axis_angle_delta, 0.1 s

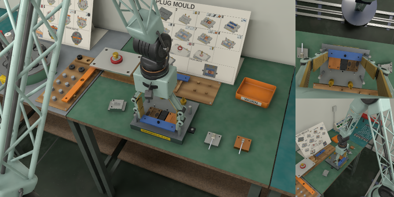R 566 -118 831, 0 0 -100, -1 100 0, 139. Base. Camera -55 -458 1672, 60 36 -72, 44 -90 -9

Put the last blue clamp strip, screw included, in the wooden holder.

position: 0.4 0.1 1.3; rotation: -0.23 -0.66 -0.71 0.1; gripper: 13.0
base: 0.0 0.0 0.0
